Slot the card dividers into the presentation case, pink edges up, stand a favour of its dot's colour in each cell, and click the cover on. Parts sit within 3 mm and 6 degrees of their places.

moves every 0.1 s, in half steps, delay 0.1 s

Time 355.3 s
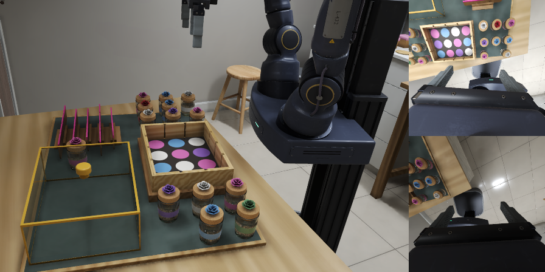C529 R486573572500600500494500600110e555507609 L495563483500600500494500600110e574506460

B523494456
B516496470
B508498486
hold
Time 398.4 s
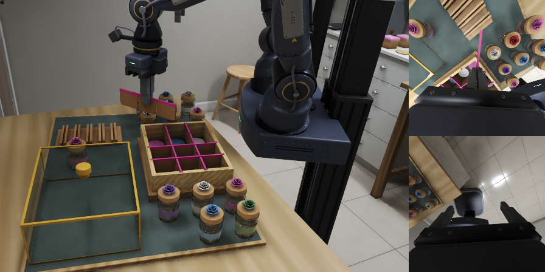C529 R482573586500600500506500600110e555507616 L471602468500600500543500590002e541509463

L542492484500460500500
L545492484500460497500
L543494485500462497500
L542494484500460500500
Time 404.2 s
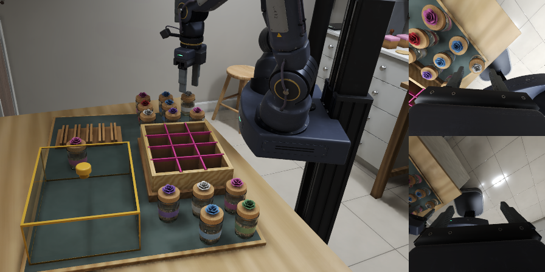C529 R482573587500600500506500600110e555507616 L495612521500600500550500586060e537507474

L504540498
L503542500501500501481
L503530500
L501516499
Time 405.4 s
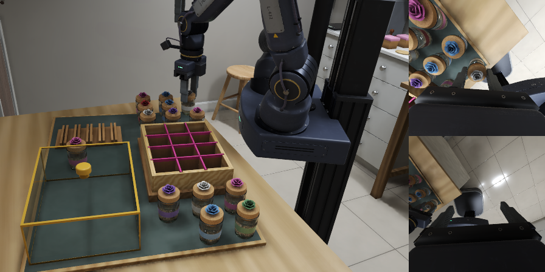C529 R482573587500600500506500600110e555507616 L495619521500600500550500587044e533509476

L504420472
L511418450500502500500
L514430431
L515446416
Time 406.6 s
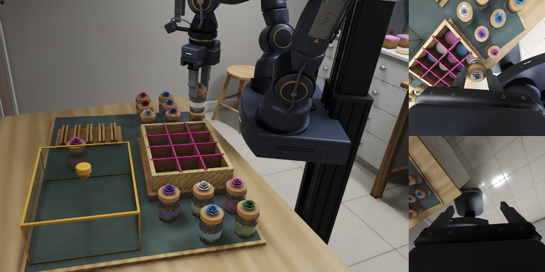C529 R482573586500600500506500600110e555507616 L502596474500600501552499586044e572507460

L505526480
L503528494
L501524499
L503514500
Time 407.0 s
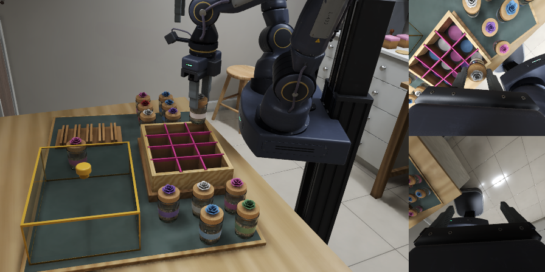C529 R482573586500600500506500600110e555507616 L503602469500600500552500586044e572507460

L503508500
hold
hold
hold
L501510501
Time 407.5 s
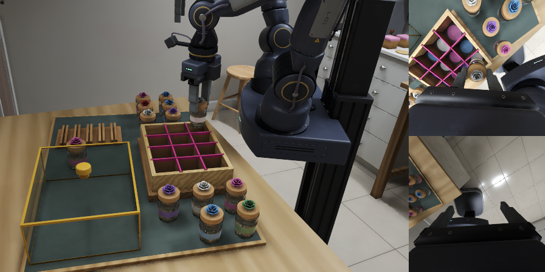C529 R482573586500600500506500600110e555507616 L503604469500600500552500586044e571507460

L504526501
L503544500
L503554500499500501500
L503548500
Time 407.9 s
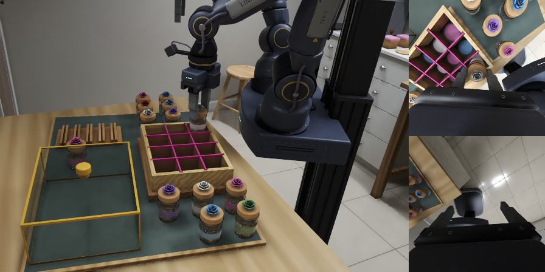C529 R482573586500600500506500600110e555507616 L503610469500600500552500586044e567506461

L504530501500500500516
L503512500
hold
hold
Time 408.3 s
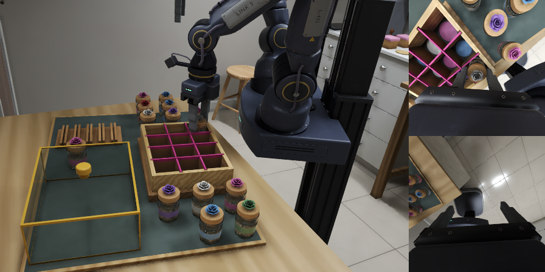C529 R482573586500600500506500600110e555507616 L503616469500600500552500586046e562506461

L501500501
hold
hold
hold
L501482499
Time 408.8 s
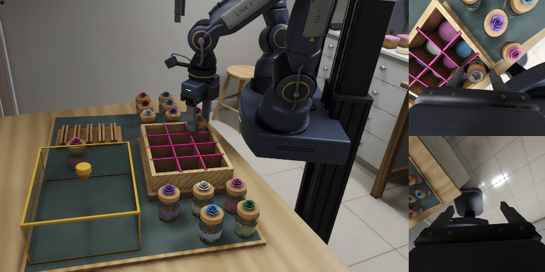C529 R482573586500600500506500600110e555507616 L503616469500600500552500586060e562506461

L501462501
L502438510
L501426523
L499448545
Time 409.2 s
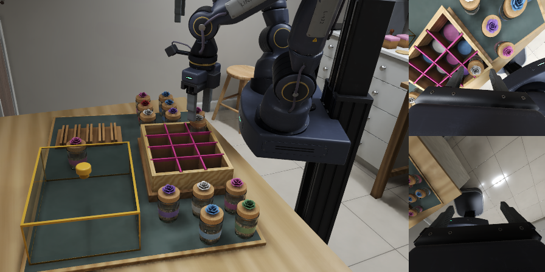C529 R482573586500600500506500600110e555507616 L503607471500600500552500586060e567506461

L499480567500498500500
L499504584
L499518584
L500524565
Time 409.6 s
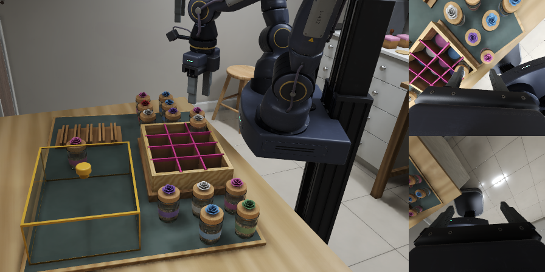C529 R482573586500600500506500600110e555507616 L503604485500600500551500586060e567507460

L500526538
L502528515501500501500
L503526506
L501518499
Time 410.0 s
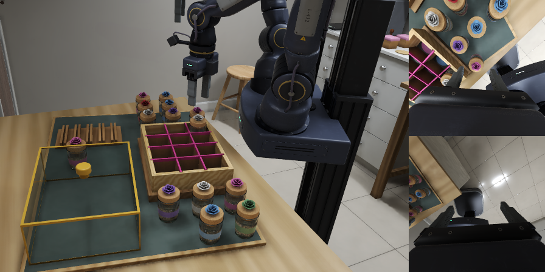C529 R482573586500600500506500600110e555507616 L502609492500600500551500586060e560506462

L501510499
hold
hold
hold
L503514500
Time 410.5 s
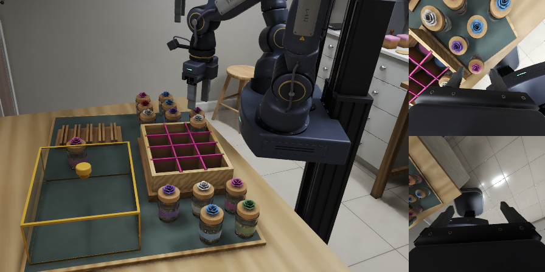C529 R482573586500600500506500600110e555507616 L502611492500600500551500586060e558506462

L503528497
L503540497
L503542500500500500481
L503532500
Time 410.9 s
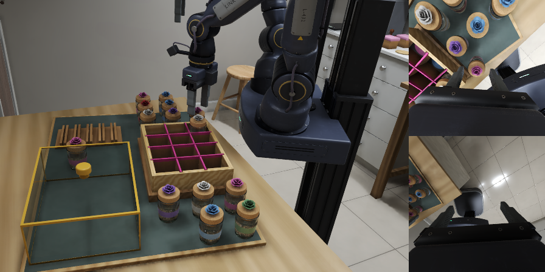C529 R482573586500600500506500600110e555507616 L502617492500600500551500586060e554506463

L503516500
L503506500
hold
hold
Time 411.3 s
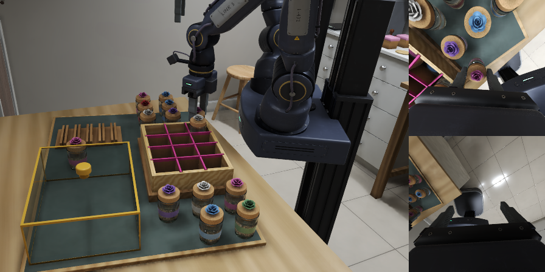C529 R482573586500600500506500600110e555507616 L503621492500600500551500586044e550507464

L500500500500500500490
L501500501500500500490
L503500500500500500490
hold
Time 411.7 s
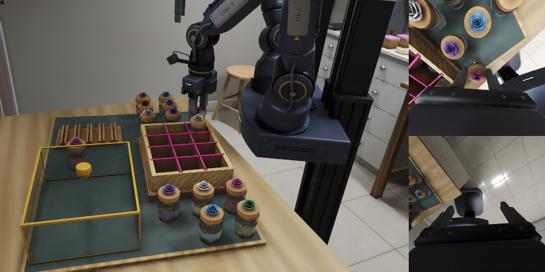C529 R482573586500600500506500600110e555507616 L503621492500600500551500586044e550507464

L501490499
L501474499
L500446497
L500418492
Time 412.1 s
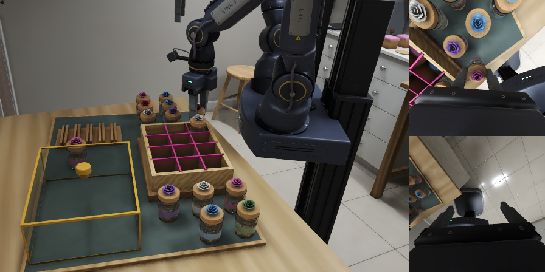C529 R482573586500600500506500600110e555507616 L503618491500600500551500586044e552507463

L496402478
L491402459
L486416438
L482436419
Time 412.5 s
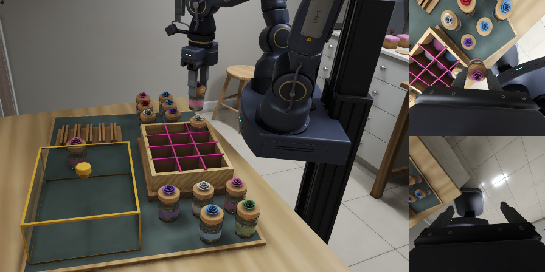C529 R482573586500600500506500600110e555507616 L501598485500600500551500586044e566506460

L482464405
L477486395
L479504399
L481516409
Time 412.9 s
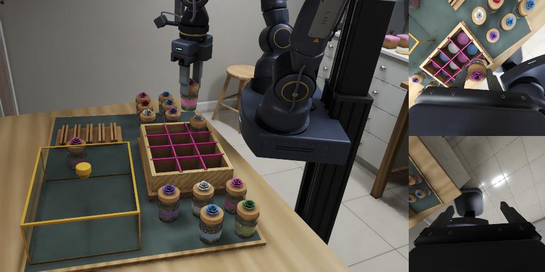C529 R482573586500600500506500600110e555507616 L496592465500600501551499586044e570507460

L487530431
L494542462
L499544486
L501536499
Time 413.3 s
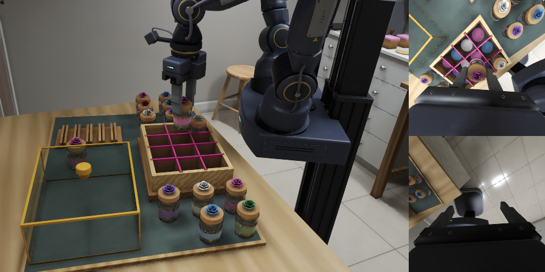C529 R482573586500600500506500600110e555507616 L493599453500600501551499586044e564506461

L501524501
L501512501
L501504501
hold
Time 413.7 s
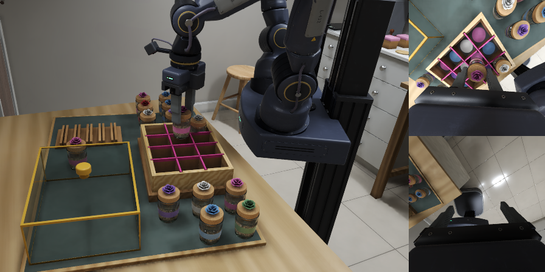C529 R482573586500600500506500600110e555507616 L493604453500600500551500586044e561506461

hold
L503512500
L503526500
L503544500
L501554501499500501500
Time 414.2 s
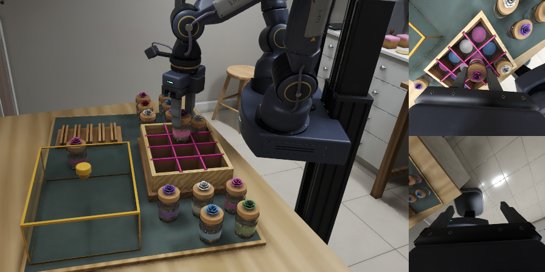C529 R482573586500600500506500600110e555507616 L493607452500600500551500586044e559507461

L501546501
L503530500500500500516
L503514500
hold
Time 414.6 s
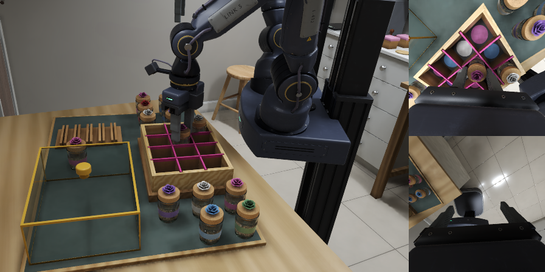C529 R482573586500600500506500600110e555507616 L493616452500600500551500586044e553507460

hold
hold
hold
hold
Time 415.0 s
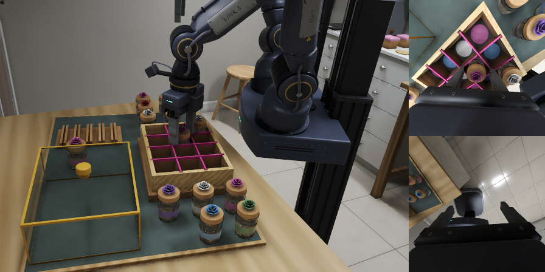C529 R482573586500600500506500600110e555507616 L493617452500600500551500586060e552508460

hold
L501480501
L500458503
L499434513
L496422528500502500500
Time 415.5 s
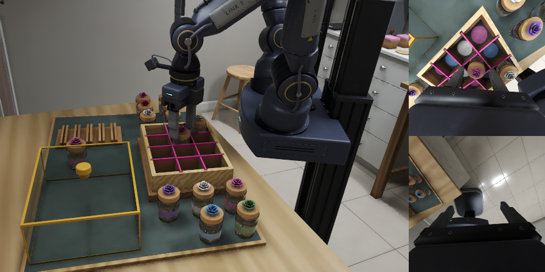C529 R482573586500600500506500600110e555507616 L493611453500600500551500586060e555507461

L487436561
L480460593500504500500
L476486609
L476502611500504500500
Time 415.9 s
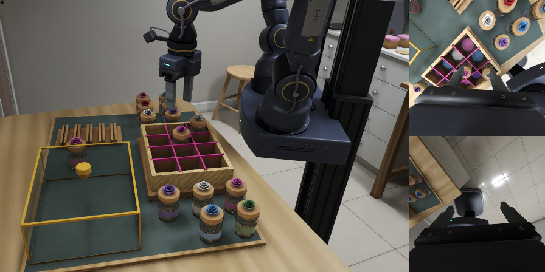C529 R482573586500600500506500600110e555507616 L490600468500600500553500585060e560506461

L476514611
L478518613500504500500
L479516600
L481518589501502501500
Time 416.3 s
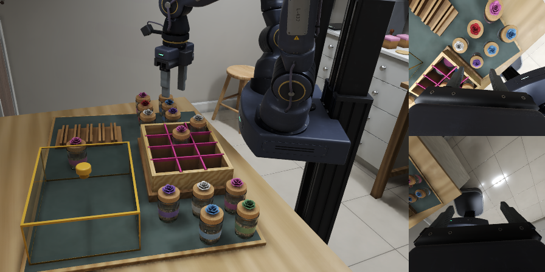C529 R482573586500600500506500600110e555507616 L485603491500600499555501584060e550507464

L487522561
L494526533501502501500
L499528513
L502526504
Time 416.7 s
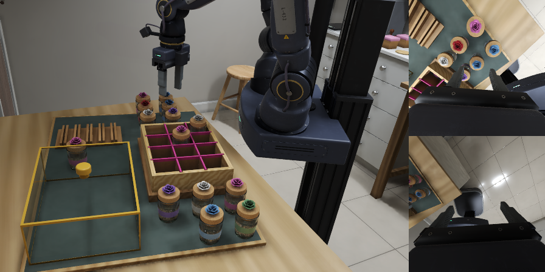C529 R482573587500600500506500600110e555507616 L482608502500600499556501583060e540508469

L503520500
L501510499
hold
hold
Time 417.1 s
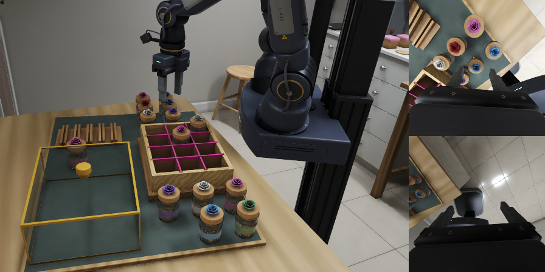C529 R482573586500600500506500600110e555507616 L482611502499600500556501583060e538508470

hold
L501514499
L501528496501500499500
L501540496
L501542499501500499481
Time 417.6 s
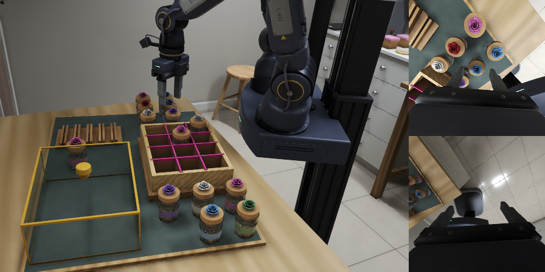C529 R482573587500600500506500600110e555507616 L482616502500600500556500583060e536509470

L503530500500500500500
L503516500
hold
hold
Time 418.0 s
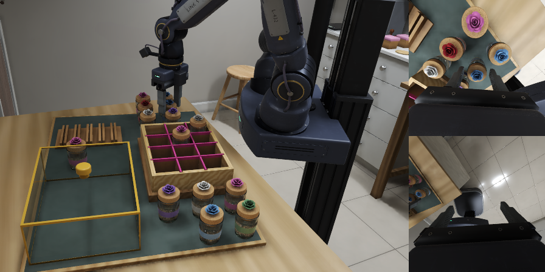C529 R482573586500600500506500600110e555507616 L482621502500600500556500583055e532510471

hold
L503498500500500500490
L503498500500500500490
L500488500500500500490
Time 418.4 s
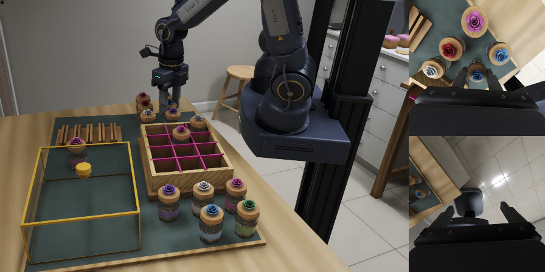C529 R482573586500600500506500600110e555507616 L482621502500600500556500583044e532510471

L500472500
L501446501
L503416500
L505400491
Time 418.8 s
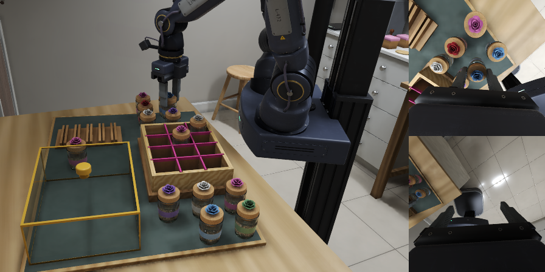C529 R482573586500600500506500600110e555507616 L482614502500600500555500583044e535509470

L508406477
L513428450500498500500
L519452417500496500500
L525476398500494500500
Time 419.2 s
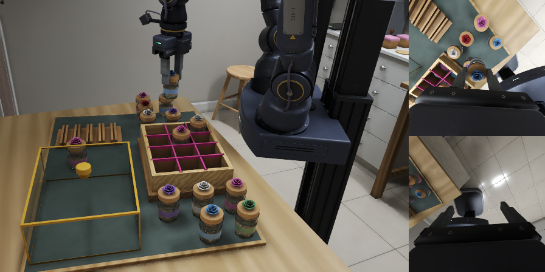C529 R482573587500600500506500600110e555507616 L483596494500600500555500584044e548507466

L527492394
L524502400499496499500
L522508411499496499500
L517516437
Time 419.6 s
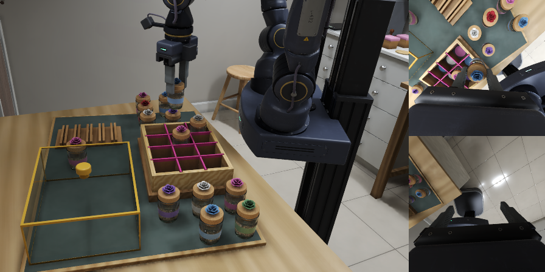C529 R482573586500600500506500600110e555507616 L488595473501600501552499585044e559506461

L510526466
L504532487
L503532497
L501522501
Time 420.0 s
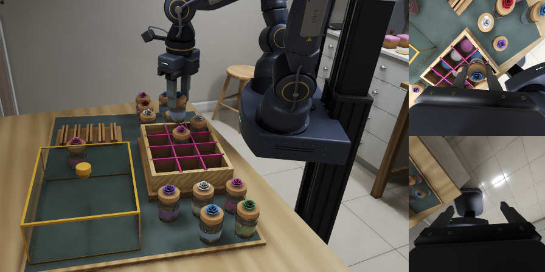C529 R482573586500600500506500600110e555507616 L490601466501600500552499586044e559506461

L501512501
L501504501
hold
hold
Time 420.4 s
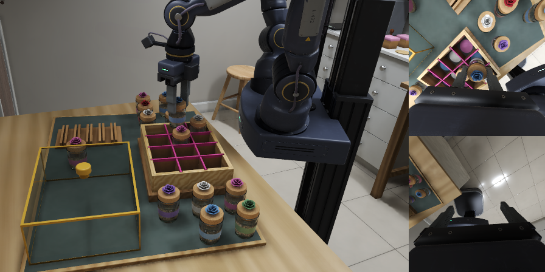C529 R482573586500600500506500600110e555507616 L490604466501600500552499586044e557507461

hold
L503510500
L504526498500500503500
L503546500
L503554500
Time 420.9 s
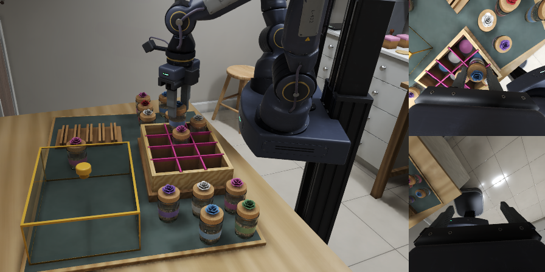C529 R482573586500600500506500600110e555507616 L490608466500600500552500586044e557507461

L501546499
L501530499499500501516
L503514500
hold
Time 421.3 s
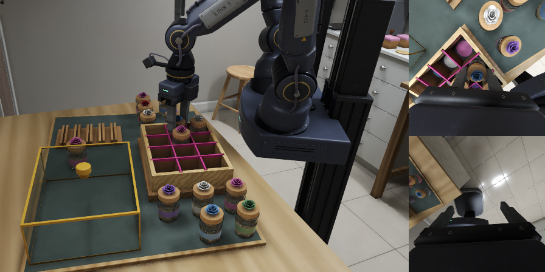C529 R482573586500600500506500600110e555507616 L490616466499600500552500586045e550507461

hold
L501498501
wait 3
L501484501
L501468501
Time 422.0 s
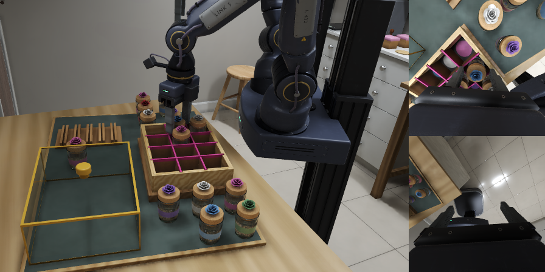C529 R482573586500600500506500600110e555507616 L490617466499600500552501586060e550508461

L499458504
L495460512
L480470533
L464480560
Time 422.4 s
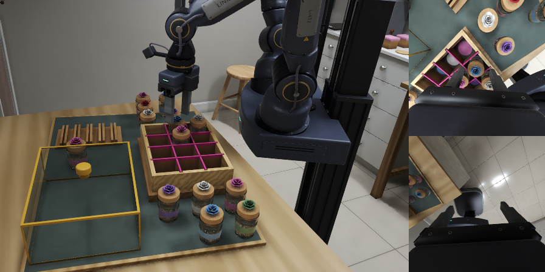C529 R482573586500600500506500600110e555507616 L489609467499600500552501586060e554507461

L452488578
L447490587500498500500
L447494590
L447496590
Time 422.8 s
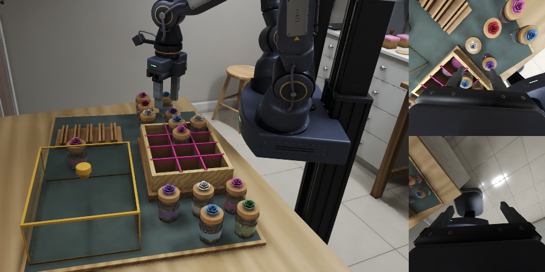C529 R482573586500600500506500600110e555507616 L480606482499600500551501586060e545508464

L446498591
L447498587
L451500580
L456502571
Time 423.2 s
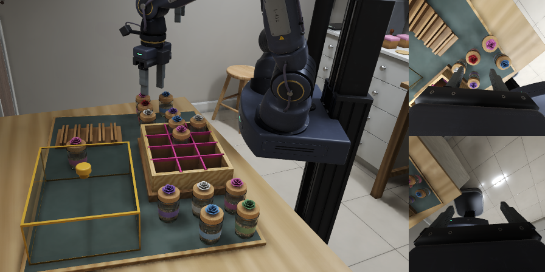C529 R482573586500600500506500600110e555507616 L468606501500600499551501586060e531510472

L470508551
L483514530
L495520512
L500522503
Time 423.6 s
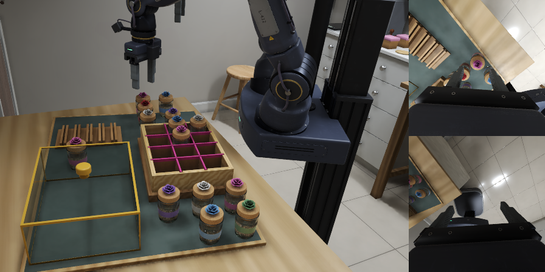C529 R482573587500600500506500600110e555507616 L461608512500600499551501586060e523514479

L501516499
L501508499
hold
hold
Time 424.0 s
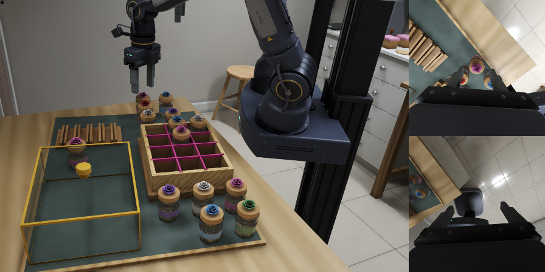C529 R482573587500600500506500600110e555507616 L461611513499600500551501586060e521514479

hold
L504514498
L504528498501500499500
L504540498
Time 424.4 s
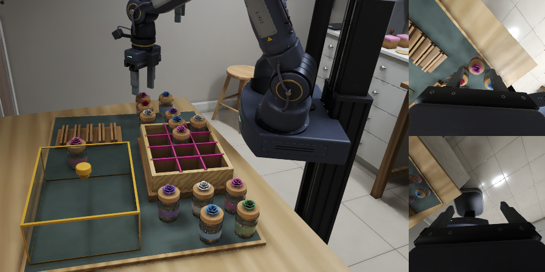C529 R482573587500600500506500600110e555507616 L461614513499600500551501586060e521515479

L503542500501500499481
L503530500500500500500
L501516499
hold
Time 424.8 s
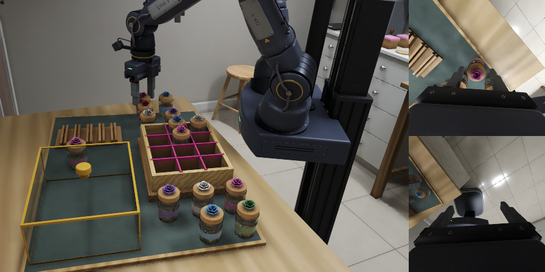C529 R482573587500600500506500600110e555507616 L461621512500600500551500586060e517517480

hold
hold
L503498500500500500490
L503498500500500500490
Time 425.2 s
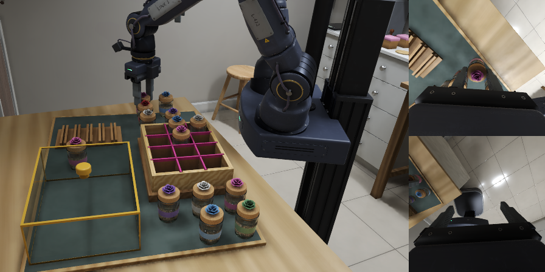C529 R482573587500600500506500600110e555507616 L461621512500600500551500586044e517517480

L503498500500500500490
hold
L501488501
L500472500
L500442500
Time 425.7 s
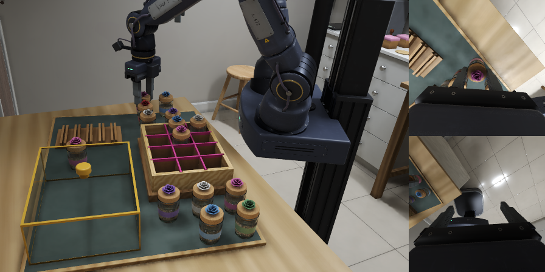C529 R482573587500600500506500600110e555507616 L461620513500600500551500586044e517517480

L503412500
L507400487
L514412467
L520432440
